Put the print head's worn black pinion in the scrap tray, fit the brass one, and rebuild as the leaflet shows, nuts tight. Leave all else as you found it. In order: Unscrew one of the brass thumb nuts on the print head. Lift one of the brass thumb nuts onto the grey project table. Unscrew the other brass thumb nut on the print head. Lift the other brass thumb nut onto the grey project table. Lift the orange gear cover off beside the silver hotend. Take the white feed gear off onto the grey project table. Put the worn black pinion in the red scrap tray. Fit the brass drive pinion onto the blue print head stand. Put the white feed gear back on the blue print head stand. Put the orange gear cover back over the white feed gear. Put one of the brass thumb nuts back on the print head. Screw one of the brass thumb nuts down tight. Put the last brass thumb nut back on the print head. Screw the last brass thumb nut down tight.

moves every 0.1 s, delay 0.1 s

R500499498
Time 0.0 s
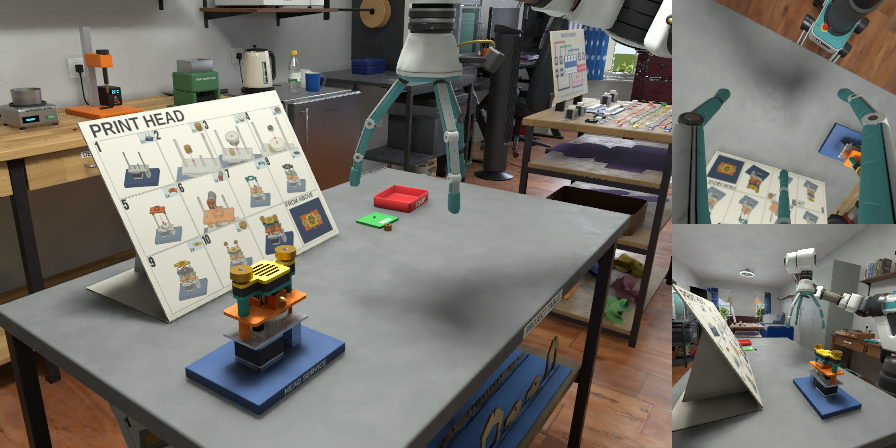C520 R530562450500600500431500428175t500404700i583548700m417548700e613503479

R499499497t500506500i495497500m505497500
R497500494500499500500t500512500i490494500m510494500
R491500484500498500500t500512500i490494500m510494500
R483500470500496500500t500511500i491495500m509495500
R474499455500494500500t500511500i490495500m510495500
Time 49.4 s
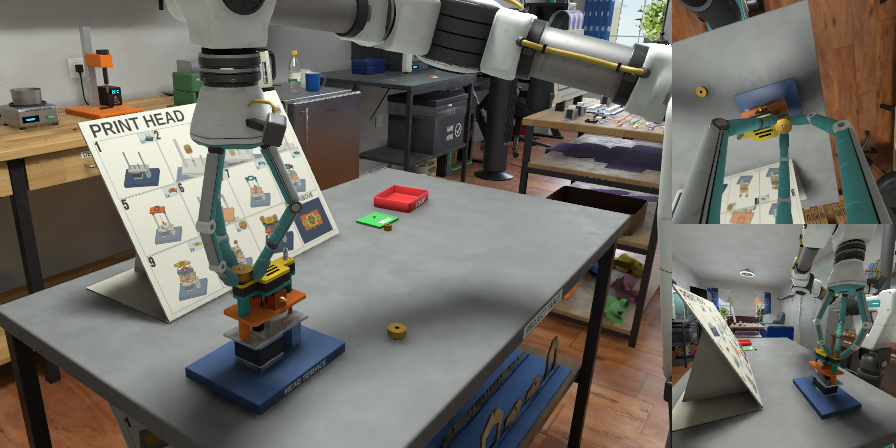C520 R474573399500600500402500481019t500484699i513508699m486508699e541511458

hold
Ri482485492m519488492
Rt500511496i487489494m514491494
R501499500500501500500t500504499i495496498m505497498
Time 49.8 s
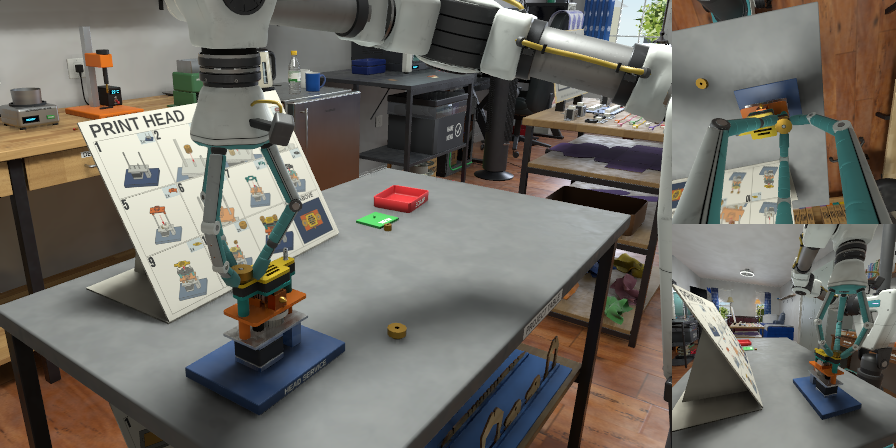C520 R474573399500600501402500479019t500484699i513508699m486508699e541511457

R501499500500506500500t500499500i500501500m500501500
R501499500500526500500t500499500i501501500m499501500
R501499499500549500500t500498500i501501500m499501500e500494498
R500499499500566500500t500498500i501501500m498501500
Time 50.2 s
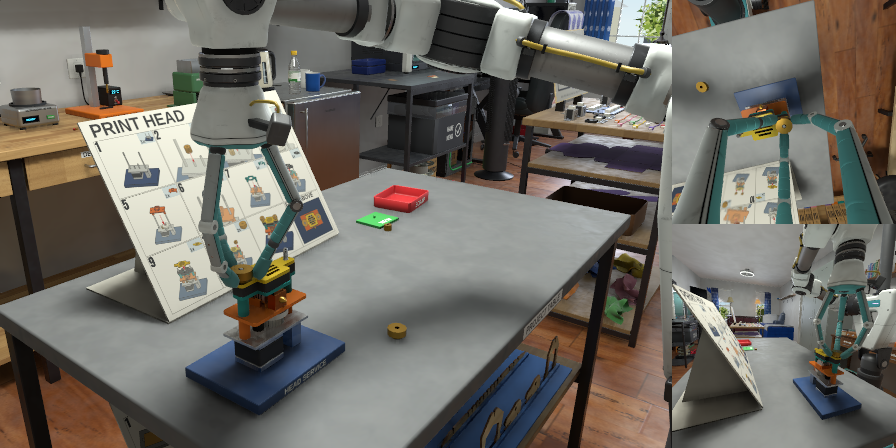C520 R474573400500600501400500494023t500482699i516510699m485510699e541510457

R500498499500573501500t500497500i501501500m498501500
R501499499500575501500t500499500m498501500
R501499499500575501500t500499500i502501500
R501499499500575500500t500499500i502501500m498500500
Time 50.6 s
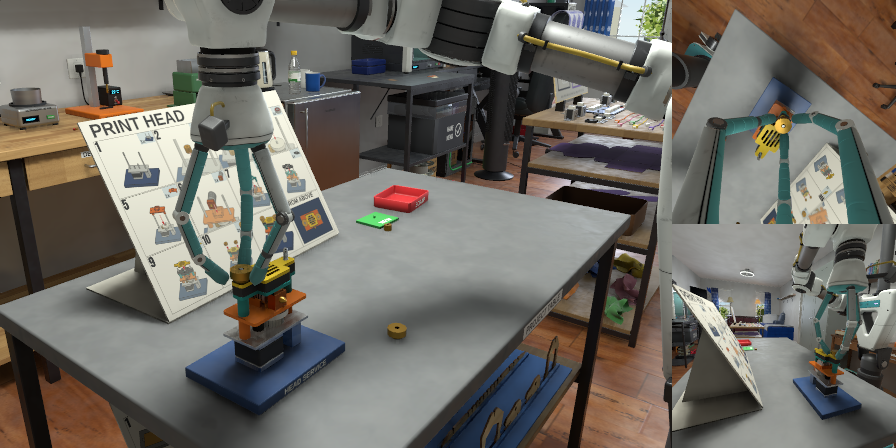C520 R474573400500600501429500570028t500479699i517511700m483511699e541507457

R501499499500576500500
R501499499500576501500t500499501i501500500
R501499499500576501500
R501499499500575501500e503490499
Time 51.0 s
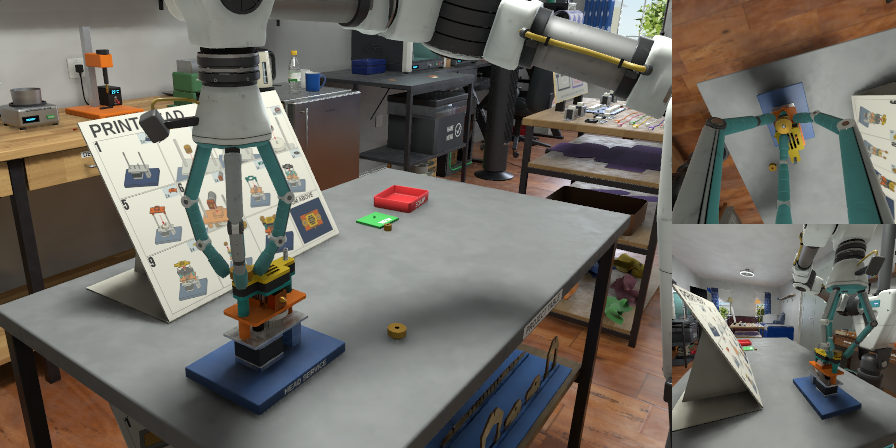C520 R474573400500600501509499600031t500478699i519511700m481510699e542505457

R500499499500575501500m500501501
R501499499500575500500
R501499499500576500500
R501499499500576500500
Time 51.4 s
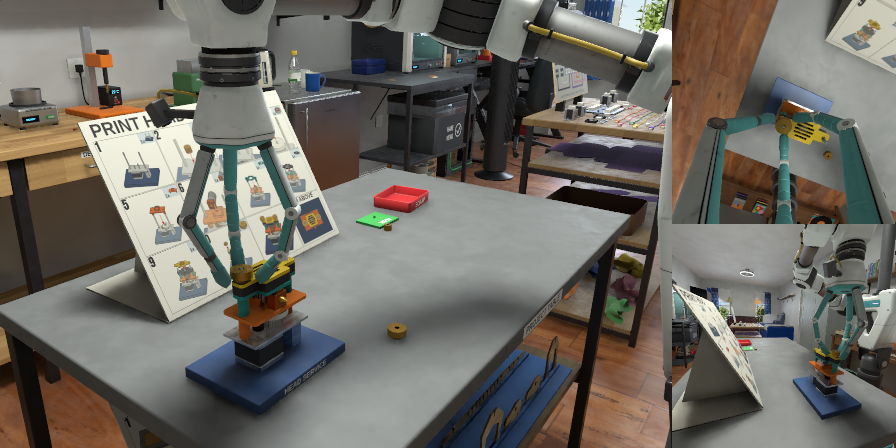C520 R474572400500600500582500557031t500478700i519511700m481511700e543501456

R500499499500576501500
R501499499500575501500
R500499499500575501500e503486495
R501499499500575500500
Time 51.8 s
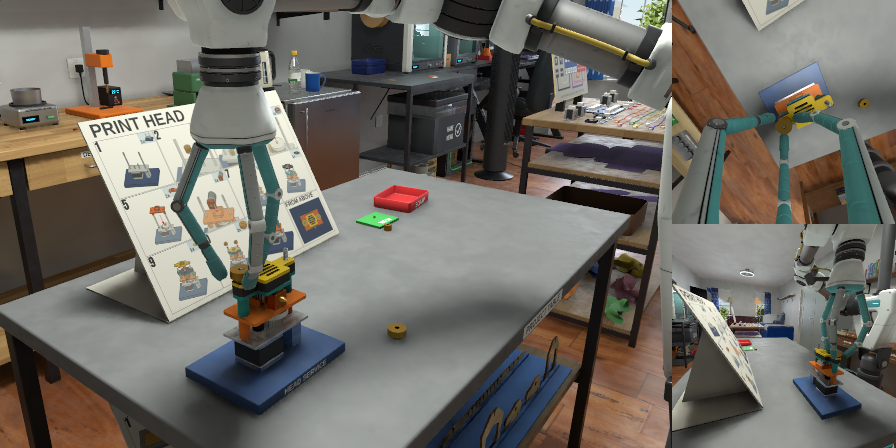C520 R474572400500600500596500472031t500478700i519511700m481511700e544497455

R500499499500576500500
R501499499500576500500
R500500499500576500500
R501499499500575500500
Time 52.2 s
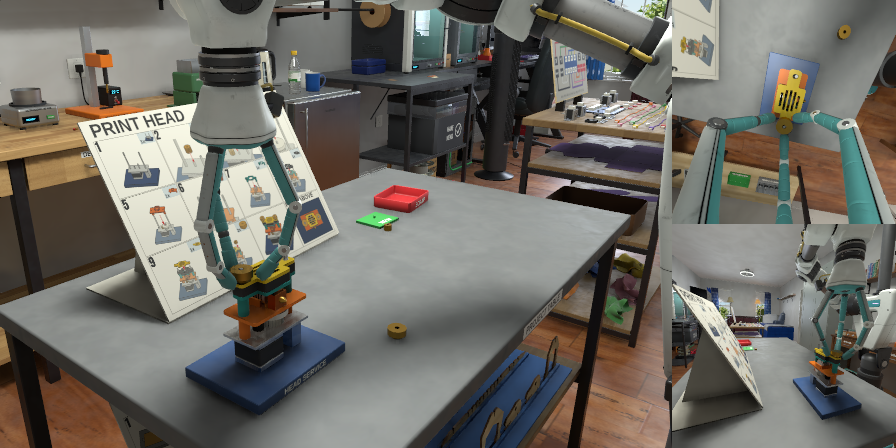C520 R474572400500600501550500413031t500478700i519511700m481511700e545494453

R501499499500571501500
R501499499500551500500
R500499499500528500500
hold
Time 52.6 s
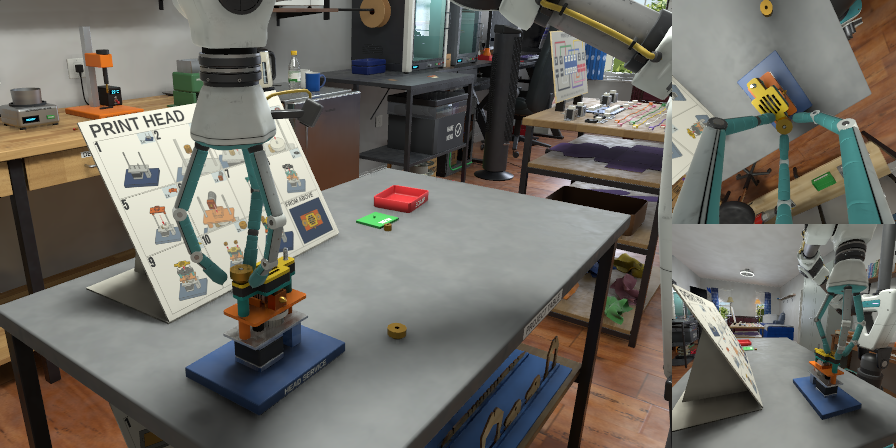C520 R474572400500600501468501405031t500478700i519511700m481511700e546489451

hold
hold
hold
Rt500506500i496497500m505497500
hold
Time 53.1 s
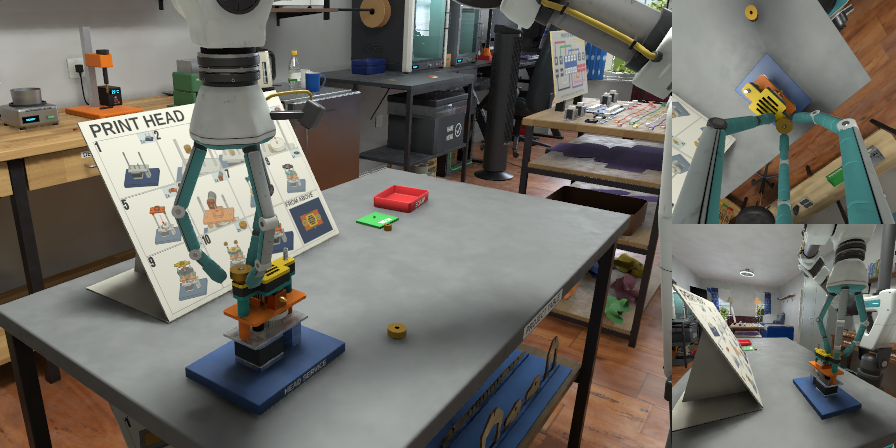C520 R474572400500600500463501407031t500478700i519511700m481511700e546489451

Rt500506500i496497500m505497500
Rt500501500i499500500m505497500
Rt500505498i494497498m506496497
Rt500511496i486492495m514492494
Rt500513495i484491494m515491493
R501499499t500512496
R501499499500487500500
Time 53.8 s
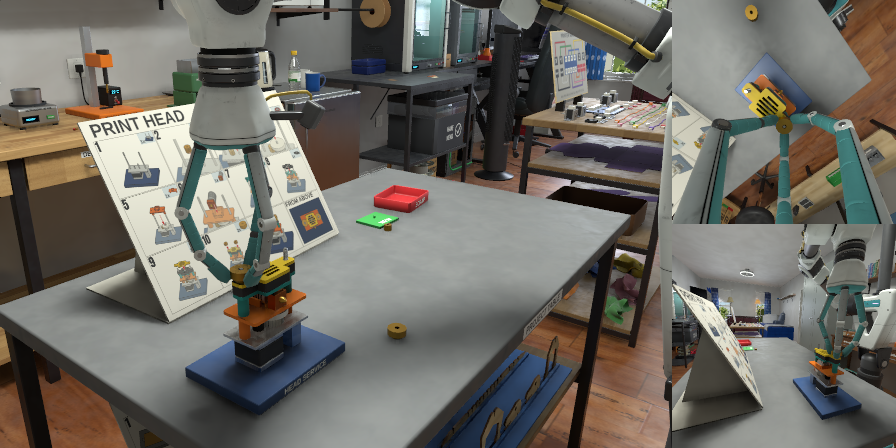C520 R474573400500600500464501407020t500485699i515509699m486509699e546489451

R501499499500463500500
R501499499500442500500i486490494m515491494
R500498499500430500500
R500498499500426500500
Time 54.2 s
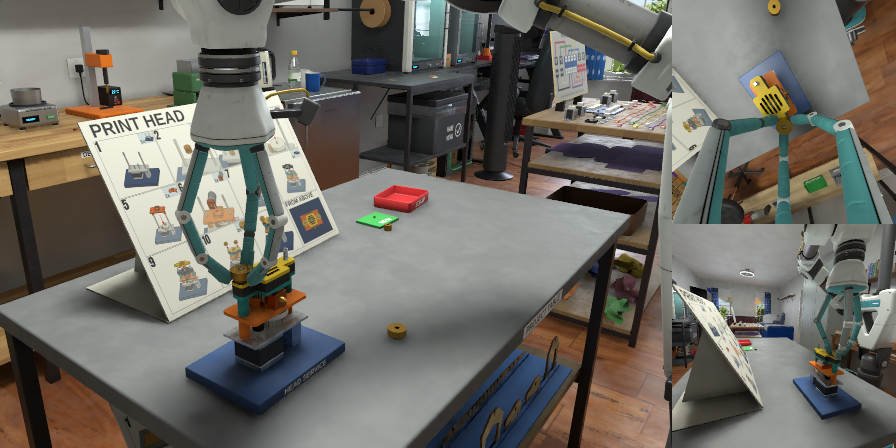C520 R474573400500600500506500400020t500485699i514509699m485508700e545492453

R500499499500424500500t500512496m518491493
R501499499500424500500t500514495i484490493m520490492
R501498499500424500500t500515495i481488492m522489491
R501498499500424500500t500516495m523488491e497512504
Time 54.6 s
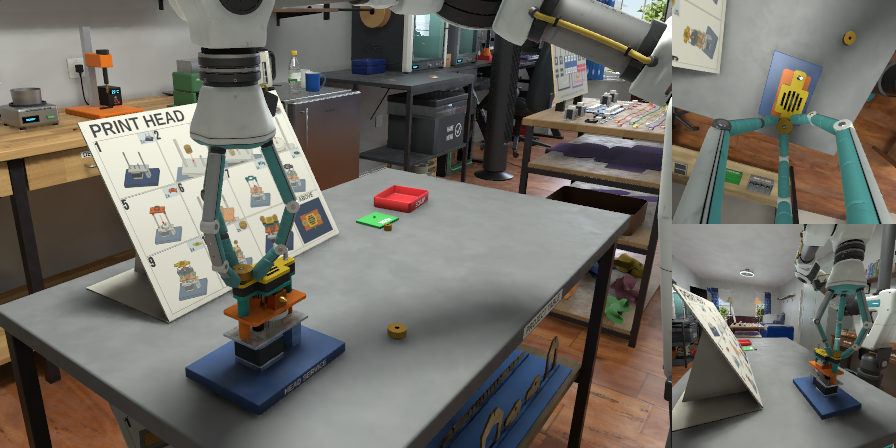C520 R474573400500600500581500441019t500485699i514508699m485508699e544497455

R501498499500424500500i481488492
R501498499500424500500
R501498499501424500500
R501499499501424500500
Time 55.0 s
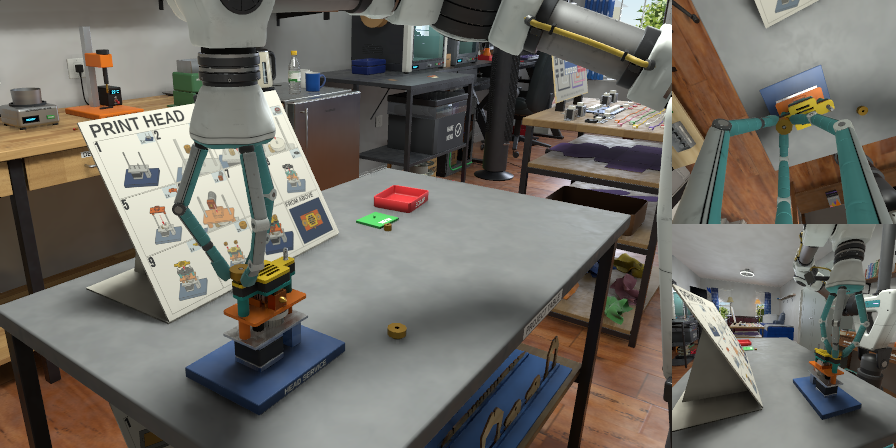C520 R474573400500600500597500525019t500485699i514508699m485508700e543501456

R501499499500424500500
R501498500500424500500
R500498500500424500500
R501498500500425500500
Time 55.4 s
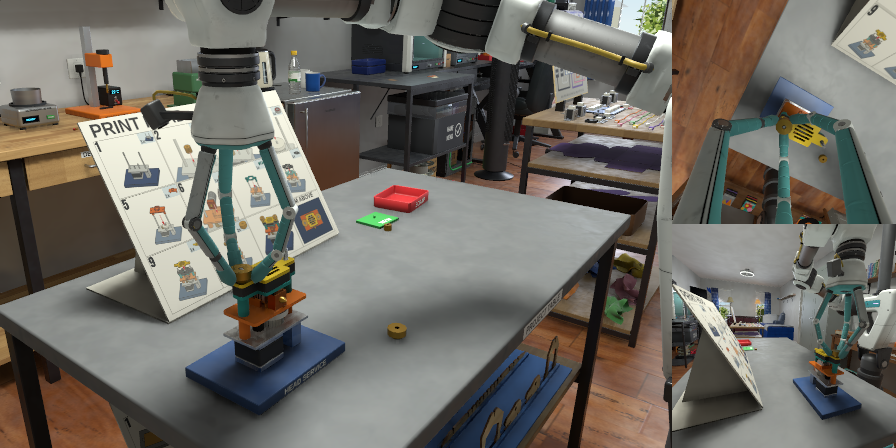C520 R474572399500600500542500591019t500485699i514508699m486508699e542505457

R500498500500425500500
R501499500500424500500
R501499500501424500500e499504500
R501498500501424500500
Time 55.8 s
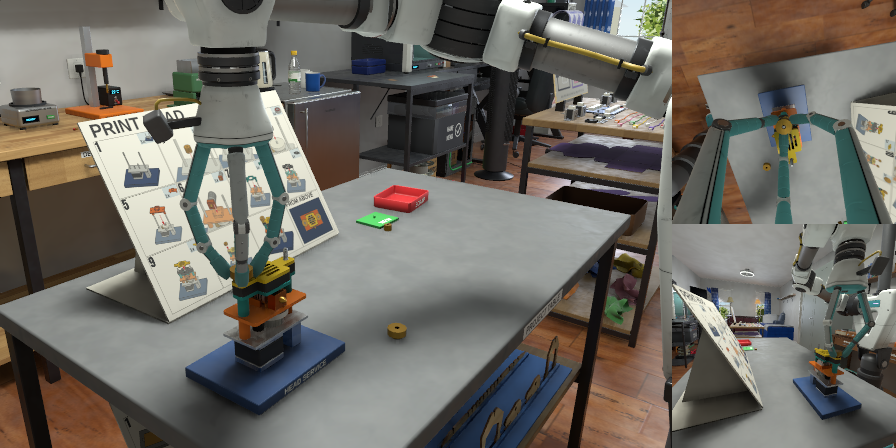C520 R474572399500600500467500594019t500484699i514507699m486508699e541507457

R500498500501424500500
R500499500500424500500
R500499500500424500500i480490492m522489491
R500498500500438500500
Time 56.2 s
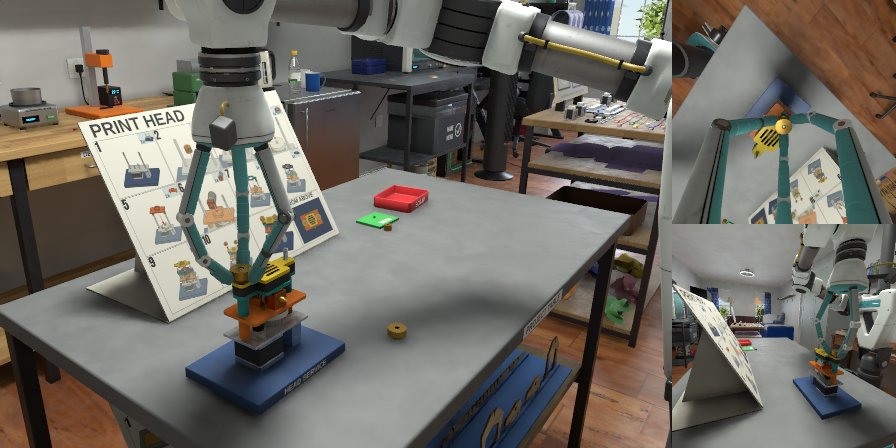C520 R474572399500600500403500524019t500484699i514507699m486508699e541510457

R500498500500461500500
hold
hold
hold
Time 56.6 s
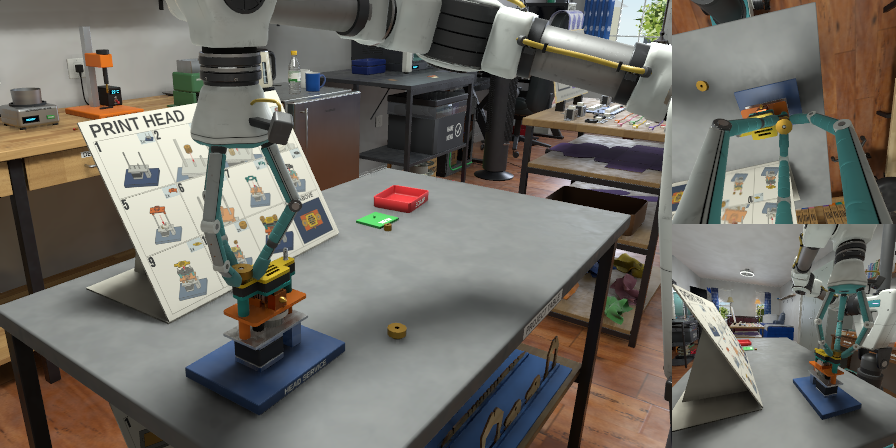C520 R474572399500600500402500479019t500485699i515507699m486508699e541510458

hold
R500499499500501500500t500512496i485493495m517492494
R500499499500506500500t500504498i495497498m506497498
R500499499500527500500t500499500i501500500m499500500
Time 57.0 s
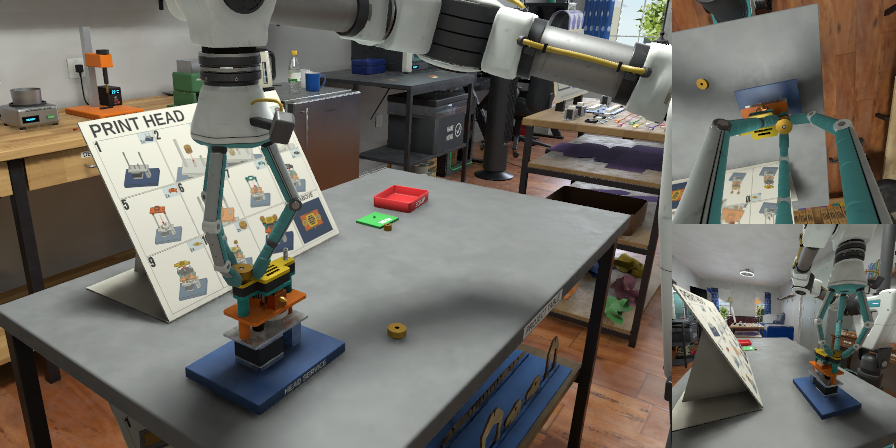C520 R474572399500600500402500480020t500484699i515508699m486508700e541511457

R500499499500550500500t500499500i501500500m499501500
R500499499500566500500t500499500i501501500m498501500
R501499499501573501500t500498500i501502500m498500500
R501499499501575501500t500496500i503502500m497501500
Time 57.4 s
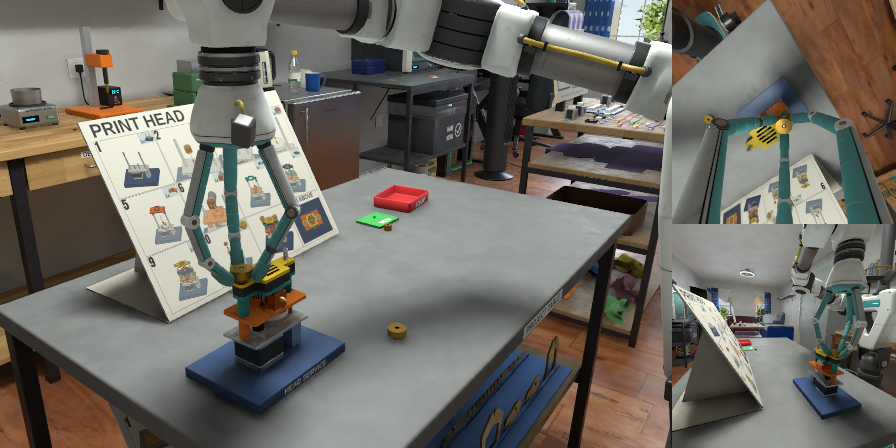C520 R474572400500600500410500543025t500481699i517509699m484510700e541509457

R501499499500576500500i502501500
R500499499499575500500i501501500m498501500
R500499499500575500500
R500499499500575501500i500501500
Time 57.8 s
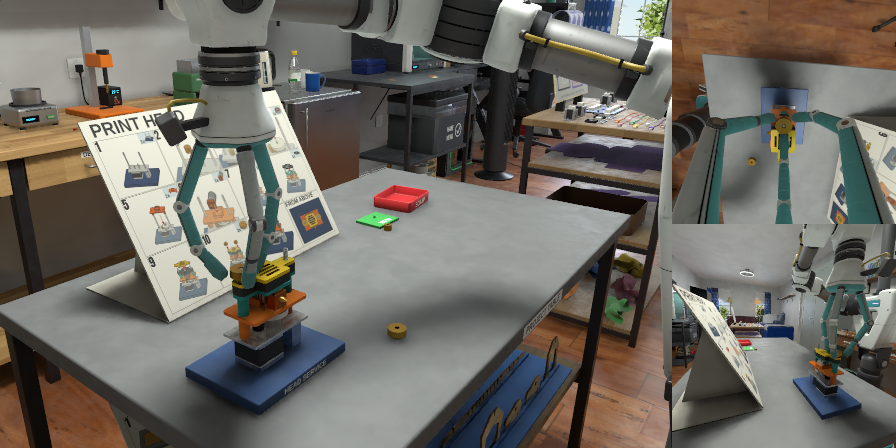C520 R474572400500600500476500597030t500478699i519510699m481511700e541507457

R501499498500576501500m499500500
R501499499500576501500e504488499
R501499500500576500500
R500499499500575500500
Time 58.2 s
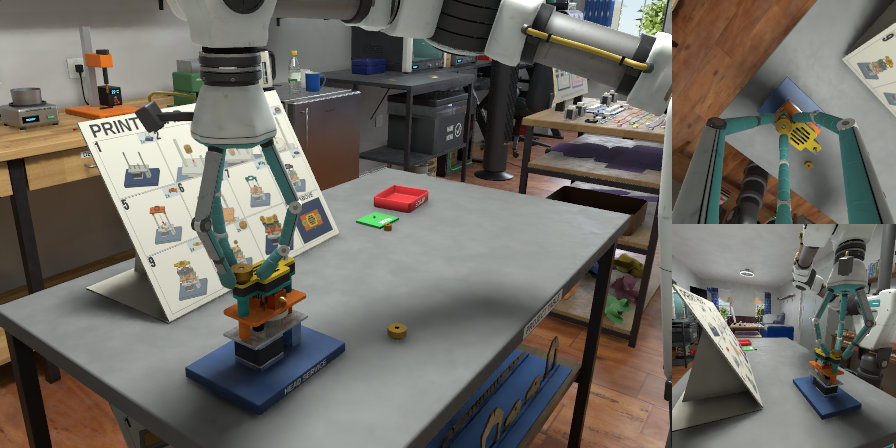C520 R474572400500600500560500580031t500478699i519511699m480511700e542503457

R501499499500575500500
R500499499500575500500
R501499499500576500500
R501499499500576500500
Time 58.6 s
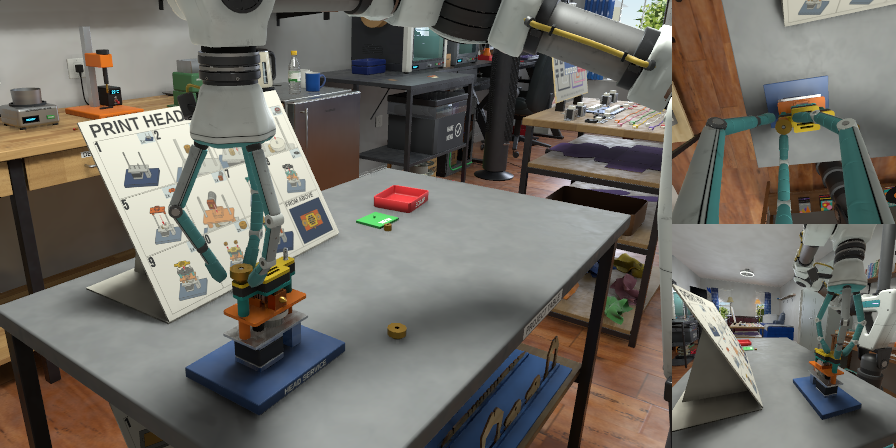C520 R474572400500600500600500505031t500478699i519511699m480511700e543500456

R501499499500576501500
R501499499500575500500
R500499499500575500500e503487494
R500499499500575500500
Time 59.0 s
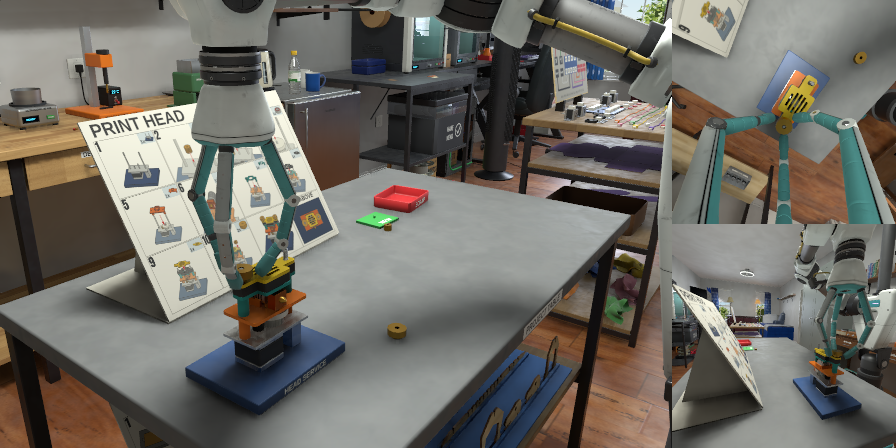C520 R474572400500600500568500426031t500478699i519511699m480511700e544496454

R500499499500576500500
R501499499500576500500
R501499499500572500500
R501499499500551500500
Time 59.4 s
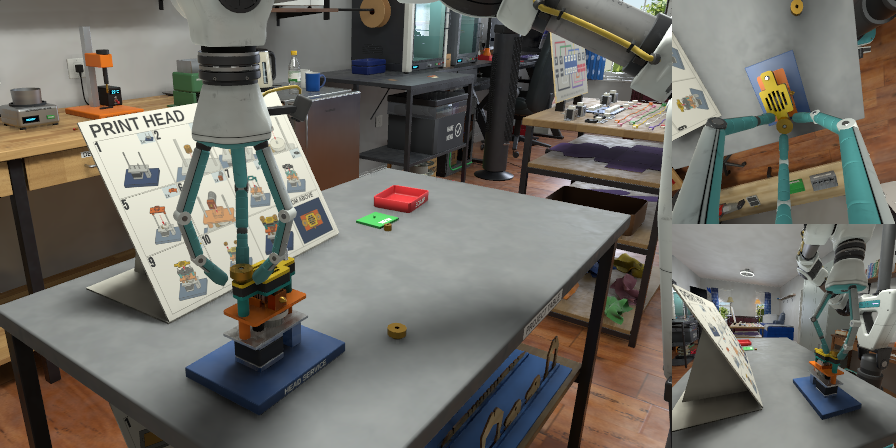C520 R474572400500600500487500401031t500478699i519511699m480511700e546491452

hold
R500500499500510500500
hold
R500499499
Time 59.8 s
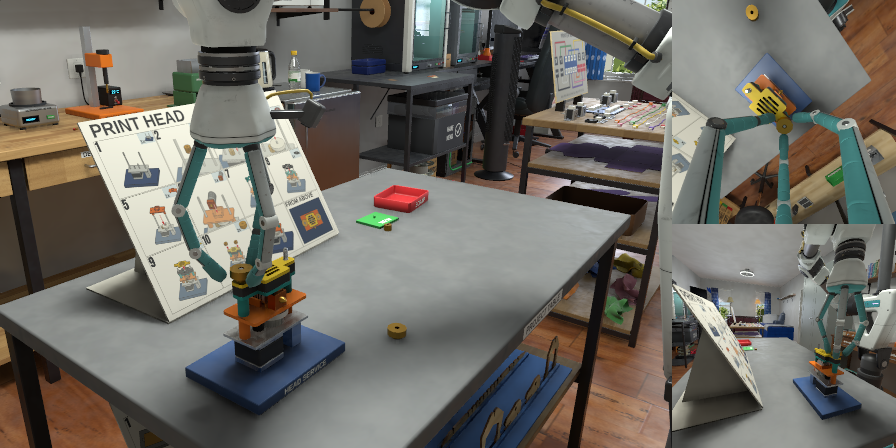C520 R474572400500600500463500407031t500478699i519511699m480511700e546489451

R501499499
Rt500505500i496498500m505497500
hold
Rt500505500i496498500m505497500
Rt500505500i496498500m505497500
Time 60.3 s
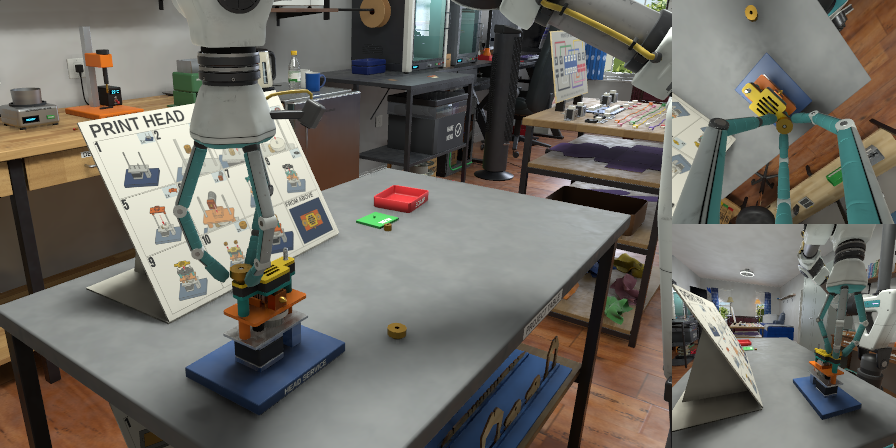C520 R474572400500600500463500407023t500483700i516509700m485508700e546489451

Rt500503499i496498499m505498498
Rt500509497i488493496m513493495
Rt500514494i481489492m520489491
Rt500516494i479488491m521488491
R501499499500486500500
R501498499500463500500
R500498499500442500500m521489491
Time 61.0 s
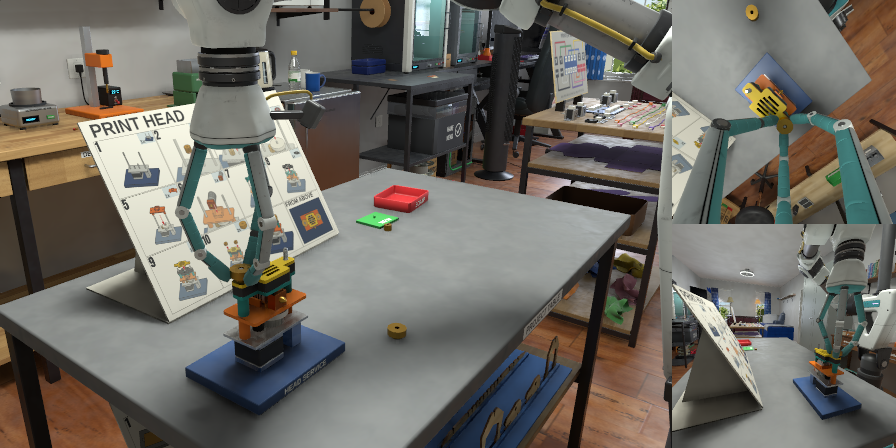C520 R474572400500600500471500404019t500485698i514509699m486507699e546490452

R500498499500430500500t500512496i484488493m519493493
R500498499500426500500t500509497i488489494m517495494
R500498499500424500500t500511497i486488494m519494494
R501498499500424500500t500512496i483487492m521493492
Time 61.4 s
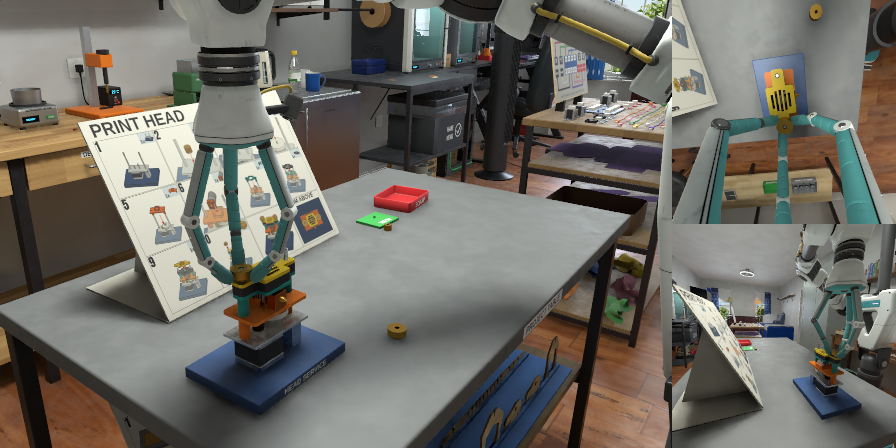C520 R474572400500600500548500412019t500485698i514509699m486507699e544495454

R501498499501424500500t500514495i481486491m523491491
R501498499501424500500i481485491
R501498499500424500500m523492491e498509503
R501498500500424500500
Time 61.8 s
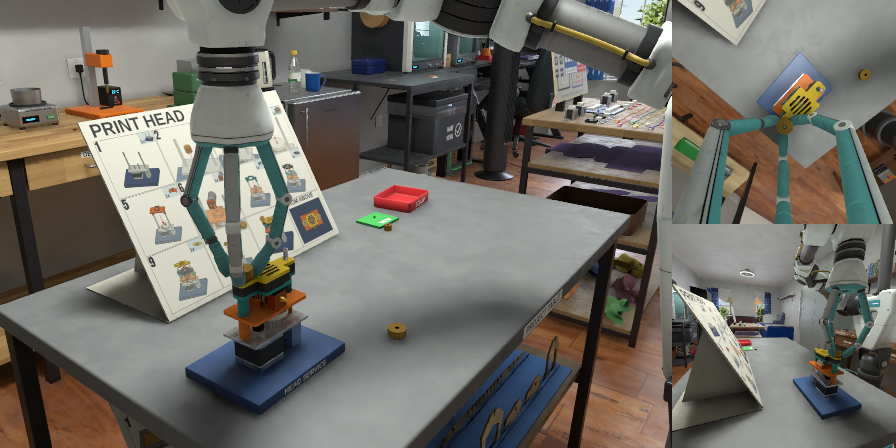C520 R474572399500600501598500481019t500485698i514509699m486507699e543500455

R501498500500425500500
R501498500500425500500
R501498500500424500500
R501498500500424500500
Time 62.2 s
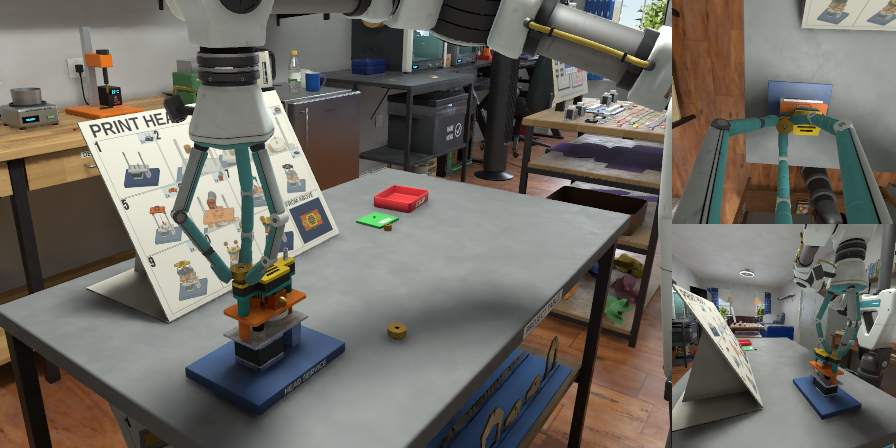C520 R474572399500600500577500564019t500485698i514509699m486507699e542503456

R501498500500424500500m524493491
R500498500500424500500
R500498500500424500500
R500498500500424500500
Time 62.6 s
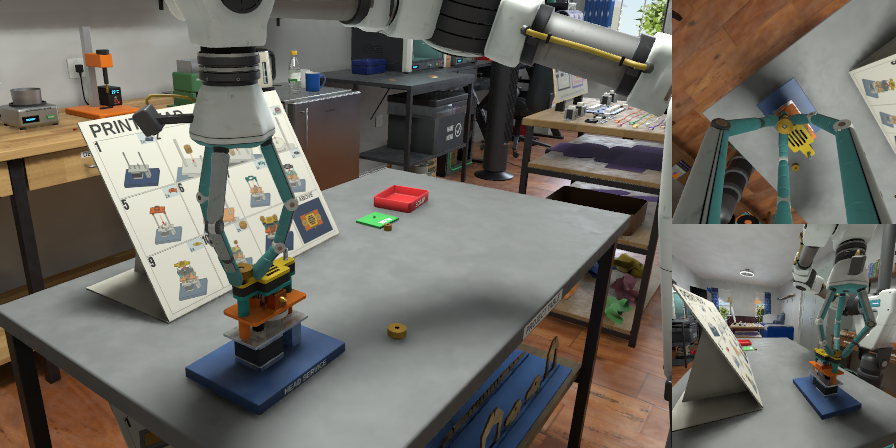C520 R474572399500600500499500600019t500484698i514508699m486507699e542506457

R500498500500424500500
R500498500500424500500
R500498500500424500500
R500498499500425500500
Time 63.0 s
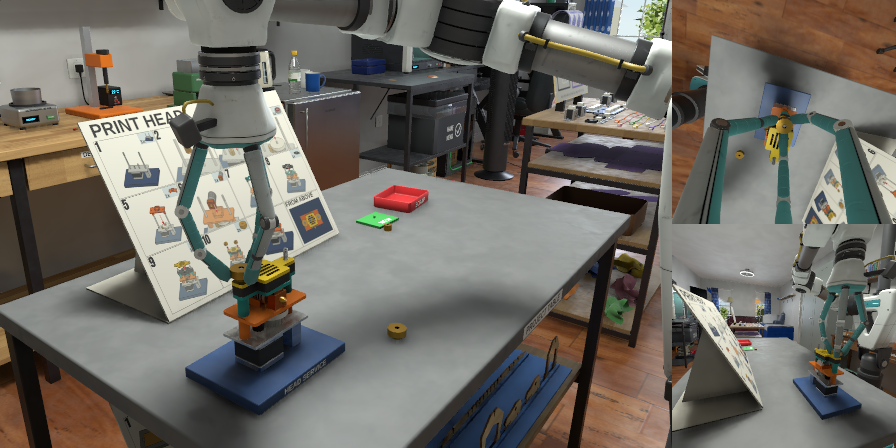C520 R474572400500600500422500563019t500484698i515508699m487507699e541509457

R500498499500425500500
R500498499500438500500
R500498498500460500500
hold
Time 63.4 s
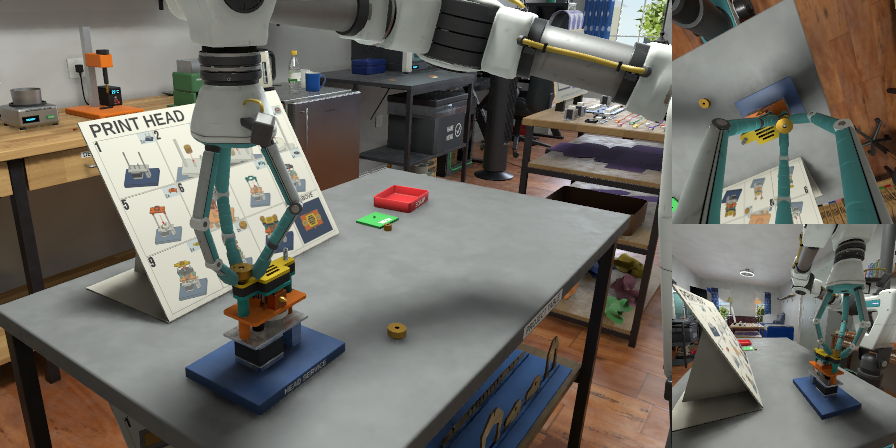C520 R474572400500600500401500488019t500484698i515507699m487507699e541511458

hold
hold
hold
R500498498500501500500t500511497i484491494m516494494
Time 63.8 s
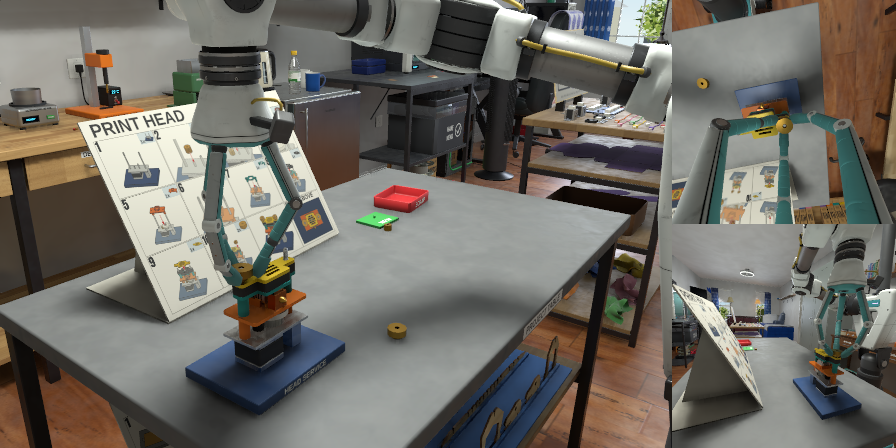C520 R474572400500600500402500478019t500484698i515507699m487507699e541511457

R500498498500506500500t500504499i495497498m506498498
R500499498500526500500t500499500i501500500m499500500
R500499499500549500500t500499500i501501500m499501500
R500499499500566500500t500499500i501501500m499501500
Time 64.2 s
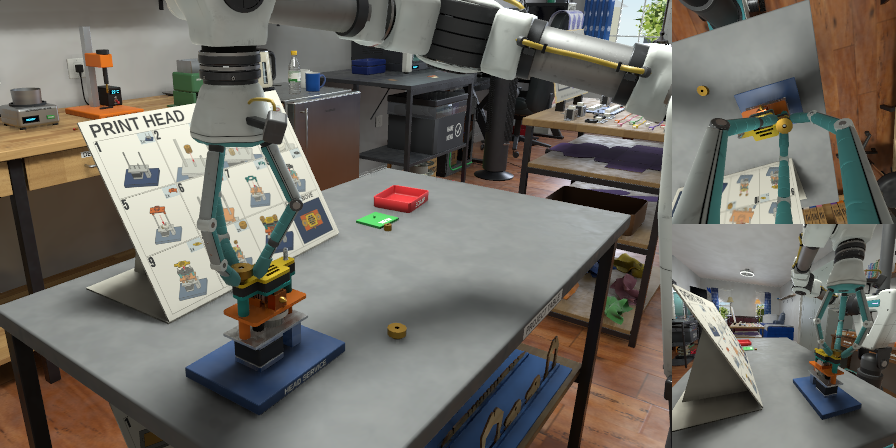C520 R474572400500600500400500503023t500482699i517507699m486509700e541510457

R501499499500573501500t500498500i501502500m498501500e502493501
R501499499500575501500t500497500i502502500m498501500
R501499499500576501500i502501500
R500499499500576500500m498501500
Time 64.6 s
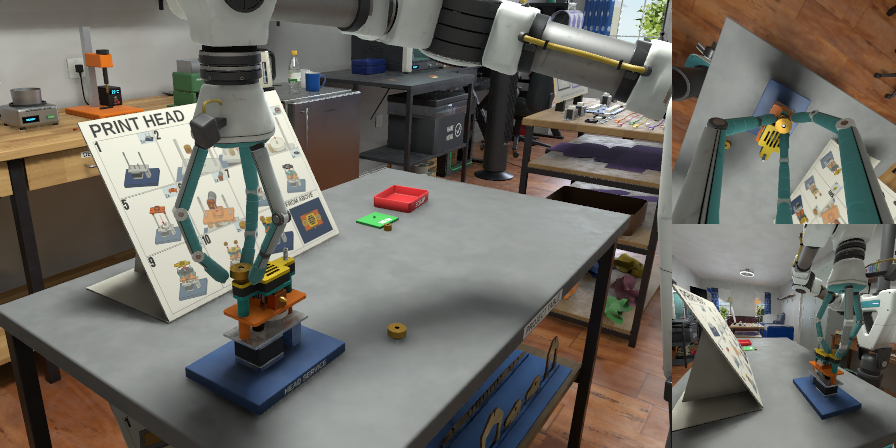C520 R474572400500600500437499578028t500479699i519510699m483510700e541508457

R500499499500576500500i500501500m497501500
R500499499500575500500
R501499498500575501500t500499500
R501499499500575501500
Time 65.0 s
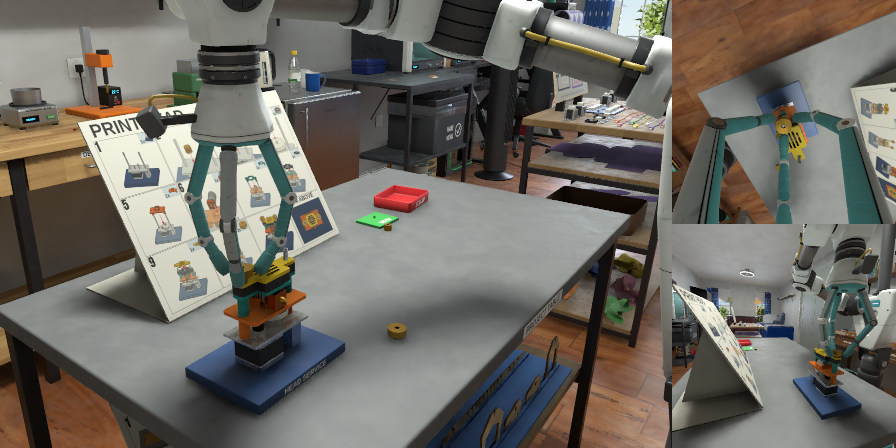C520 R474572400500600500520500598030t500479699i519510699m481511700e542506457

R501499499500576500500e503489498
R500499499500576500500
R500499499500576500500
R500499499500575501500
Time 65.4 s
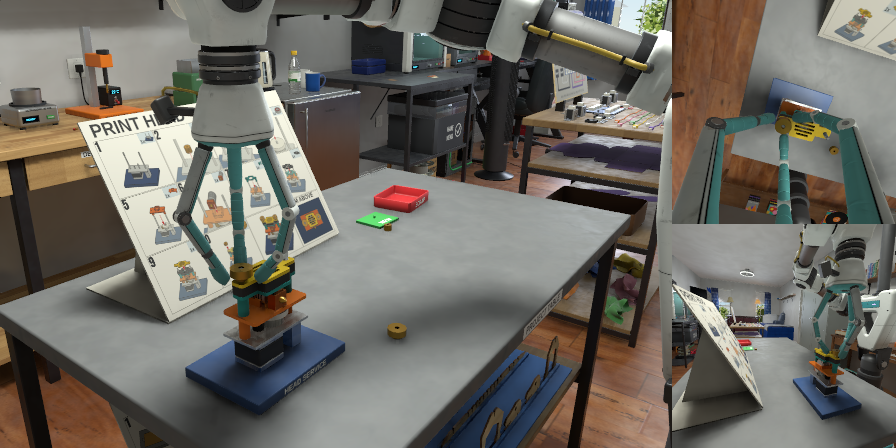C520 R474572400500600500588500547031t500478699i519510699m481511700e543502456

R501499499500575501500
R501499499500575501500
R501499499500576500500i501501500
R501499499500576500500
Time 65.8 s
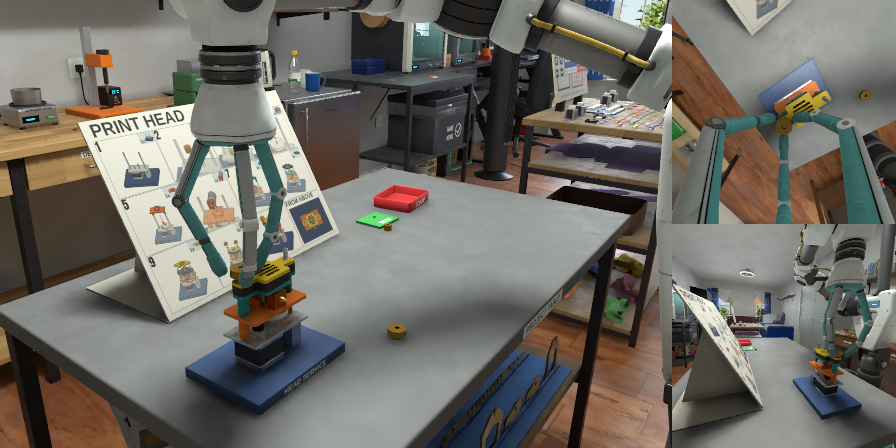C520 R474572400500600500593500462031t500478699i519511699m481511700e544498455

R500499499500576500500
R500500499500575500500e503487494
R501499499500575500500
R501499499500575501500
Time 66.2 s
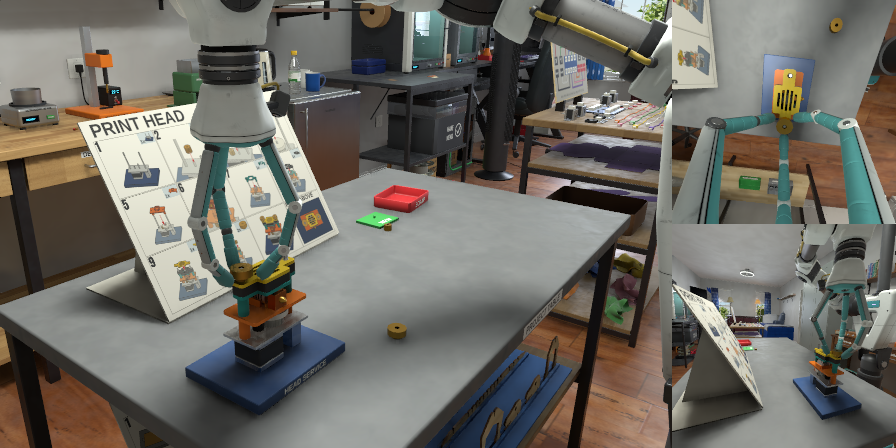C520 R474572400500600501530500405032t500478699i520511699m481511700e545493453

R501499499500572501500
R500499499500551501500
R500499499500528500500
hold
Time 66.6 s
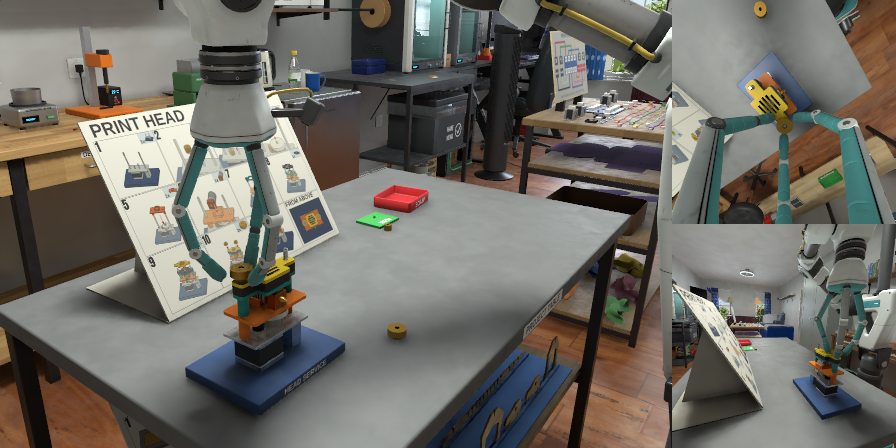C520 R474572400500600501466501406032t500478699i520511699m481511700e546489451

hold
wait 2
Rt500504500i496498500m505497500
hold
Rt500504501i496498500m505497500
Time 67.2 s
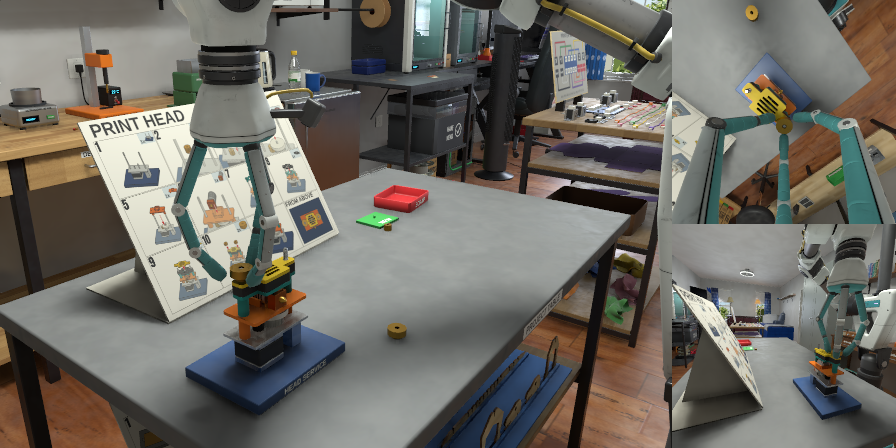C520 R474572400500600501464501407027t500480699i518510699m483510700e546489451

Rt500504501i496498500m501500500
Rt500504500i496497500
Rt500502499i499499499m503499499
Rt500507497i492495497m511494496
Rt500512496i485491494m517490494
R501499499500487500500t500512496
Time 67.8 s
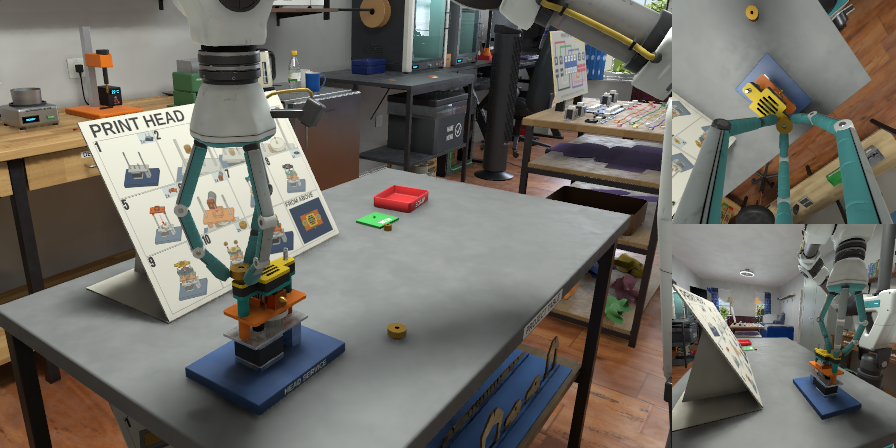C520 R474572400500600501464501407020t500484699i515509699m485508699e546489451

R501499499500463500500i485491494m516491494
R501499499500442500500i485491494
R501499499500430500500t500512496i485490494m518492494
R501499499500426500500
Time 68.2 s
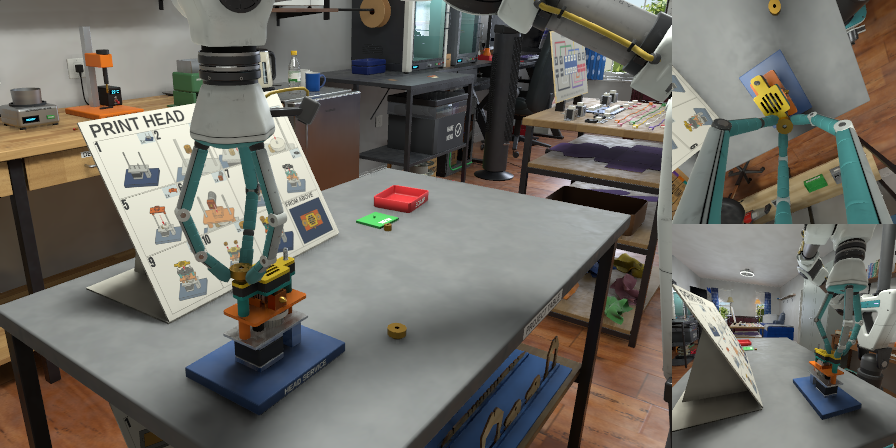C520 R474572400500600500506500400019t500485699i514509699m485507699e545493453

R501499499500424500500t500513496i483488493m521492493
R501499499500424500500t500515495i481487492m523490491
R501499499501424500500
R501499499501424500500
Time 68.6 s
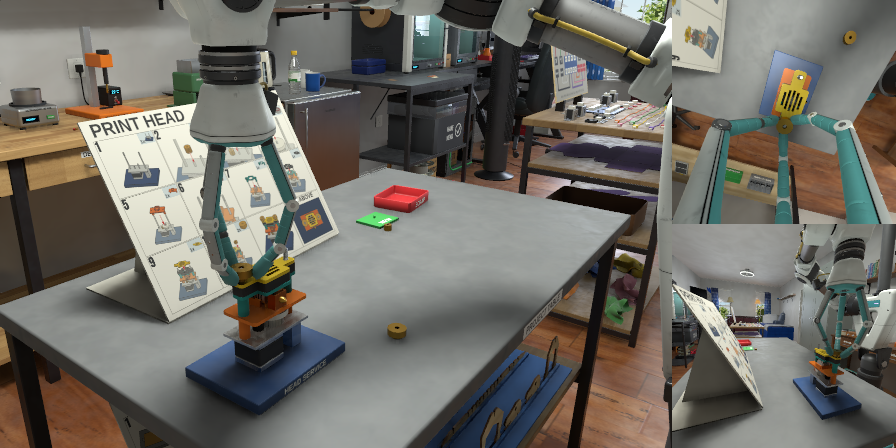C520 R474572399500600500581500441019t500485699i514509699m486507699e544498455

R501498500501424500500i480486492m523491491e497510502
R501499500501424500500
R501499500501424500500
R501499500500424500500
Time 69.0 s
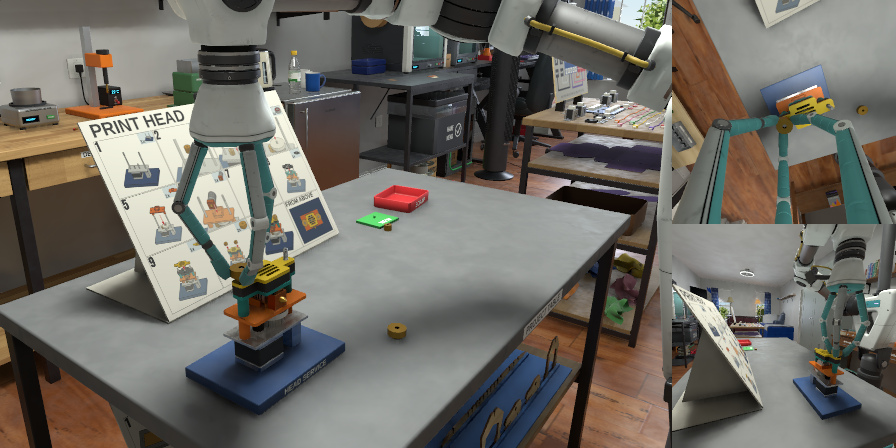C520 R474572399500600500597500525019t500485699i514509699m485507699e543501456

R501499501500424500500
R500499501500425500500
R500498501501425500500
R500499501501424500500i481487491m524492491
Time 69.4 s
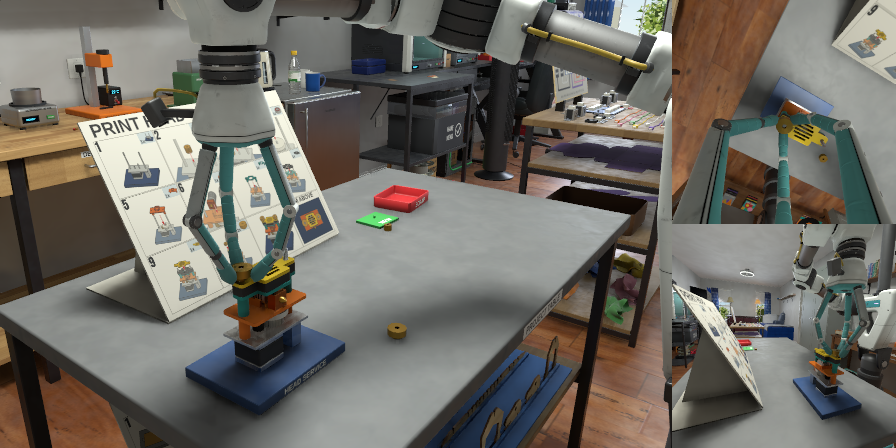C520 R474572399500600500542500591019t500485699i514508699m486507699e542505457

R500499500500424500500
R500499501500424500500
R499498500500424500500
R499498500500424500500
